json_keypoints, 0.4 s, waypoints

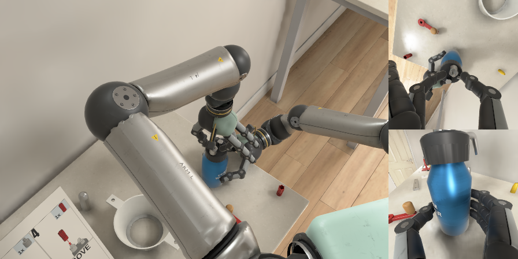R 529 125 53, -29 95 -9, 96 29 0, 63, tips 0 -42 144, 23 38 146, 0 38 147, -23 38 146. L 514 146 192, 0 -1 -100, 55 84 -1, 27, tips 0 23 145, 23 -103 129, 0 -21 147, -23 -103 129. Base. Camera -87 417 1139, 56 -20 -80, -28 -96 4
{"right": {"points": [563.8, 11.3, 64.0, 489.2, 113.3, 52.9, 568.1, 137.6, 52.6], "thumb": [0.0, -42.2, 144.2], "index": [23.0, 37.7, 146.5], "middle": [0.0, 38.0, 146.5], "ring": [-23.0, 38.3, 146.3]}, "left": {"points": [513.4, 146.8, 312.0, 526.6, 165.4, 191.9, 500.8, 126.0, 192.2], "thumb": [0.0, 23.4, 145.1], "index": [23.0, -102.8, 128.8], "middle": [0.0, -21.3, 146.8], "ring": [-23.0, -102.5, 128.9]}, "base": [0.0, 0.0, 0.000]}

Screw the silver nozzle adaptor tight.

{"right": {"points": [564.0, 11.3, 64.0, 496.4, 115.5, 52.8, 561.4, 135.5, 52.4], "thumb": [0.0, -8.3, 134.8], "index": [23.0, 19.1, 142.7], "middle": [0.0, 19.2, 142.8], "ring": [-23.0, 19.2, 142.7]}, "left": {"points": [513.9, 146.1, 304.1, 511.9, 163.7, 183.9, 516.0, 126.8, 184.2], "thumb": [0.0, 18.9, 145.1], "index": [23.0, -102.4, 128.8], "middle": [0.0, -16.8, 146.8], "ring": [-23.0, -102.6, 128.8]}, "base": [-0.1, -0.2, 0.000]}
